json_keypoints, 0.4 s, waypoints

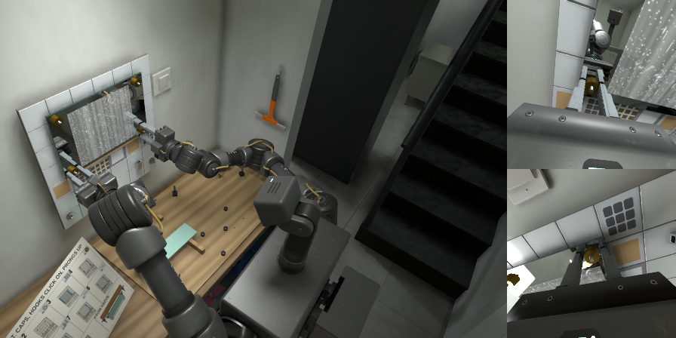R 720 -190 461, 100 -6 0, 1 12 -99, 35. L 733 80 461, 100 -5 0, -5 -100 4, 24. Base. Camera -57 506 1315, 31 -64 -70, -84 -54 12
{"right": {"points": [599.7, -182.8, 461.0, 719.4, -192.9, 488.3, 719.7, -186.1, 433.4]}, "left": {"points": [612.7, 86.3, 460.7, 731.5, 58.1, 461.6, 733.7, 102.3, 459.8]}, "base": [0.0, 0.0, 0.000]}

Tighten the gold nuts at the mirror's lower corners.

{"right": {"points": [599.7, -183.0, 459.3, 720.0, -178.6, 485.1, 719.0, -200.6, 434.4]}, "left": {"points": [612.9, 86.1, 461.4, 731.9, 62.5, 462.0, 733.6, 97.7, 460.4]}}
